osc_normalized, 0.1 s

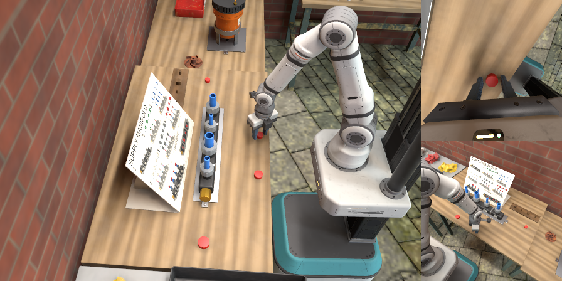R 379 -111 16, 0 -1 -100, -87 -50 0, 39. Base. Camera 564 941 1276, 1 -63 -78, -100 -2 1

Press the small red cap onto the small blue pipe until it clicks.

[0.000, 0.000, 0.000, 0.000, 0.000, 0.000, 0.71, 0.000, 0.000, 0.000]
